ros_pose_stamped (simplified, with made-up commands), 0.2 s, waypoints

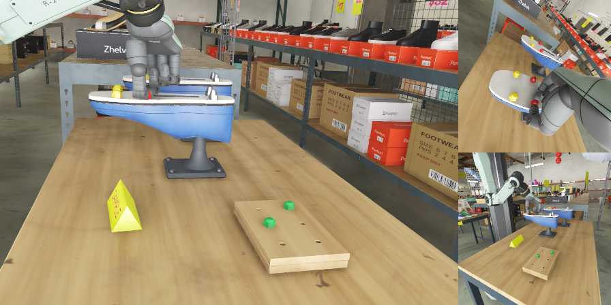R 210 395 155, 0 0 -100, -70 72 0, 3, tips 22 39 129, 24 71 131, 8 52 89, -13 49 80. Base. Camera 932 64 297, -77 56 -29, 57 82 6
pose: {position: {x: 0.2099, y: 0.3954, z: 0.1550}, orientation: {x: -0.376, y: 0.927, z: 0.001, w: 0.000}}
gripper: {position: 0.0031}
thumb: {thumb_x: 0.0221, thumb_y: 0.0392, thumb_z: 0.1286}
index: {index_x: 0.0244, index_y: 0.0710, index_z: 0.1306}
middle: {middle_x: 0.0082, middle_y: 0.0519, middle_z: 0.0894}
ring: {ring_x: -0.0135, ring_y: 0.0486, ring_z: 0.0796}
base: {forward: 0.0000, left: 0.0000, turn_left: 0.000}

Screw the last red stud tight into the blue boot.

pose: {position: {x: 0.2098, y: 0.3954, z: 0.1530}, orientation: {x: -0.363, y: 0.932, z: -0.001, w: -0.002}}
gripper: {position: 0.0000}
thumb: {thumb_x: 0.0236, thumb_y: 0.0498, thumb_z: 0.1231}
index: {index_x: 0.0258, index_y: 0.0605, index_z: 0.1250}
middle: {middle_x: 0.0082, middle_y: 0.0514, middle_z: 0.0859}
ring: {ring_x: -0.0135, ring_y: 0.0486, ring_z: 0.0761}
